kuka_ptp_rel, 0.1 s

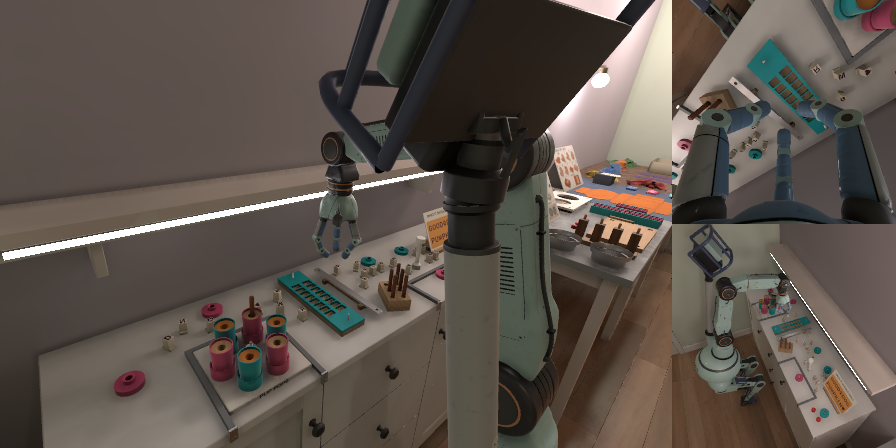R joints -2 -4 95 0 76 -16, 410 15 197, 0 1 -100, 95 30 0, 36, tips 0 -26 146, 22 13 146, -23 13 147. Torso joints 88. Base. Camera -148 510 573, 70 -61 -38, -64 -76 5

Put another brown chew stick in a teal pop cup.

PTP_REL {A1 3.94, A2 -0.36, A3 0.64, A4 0.88, A5 -0.43, A6 -3.63}
GRIP(36.3)
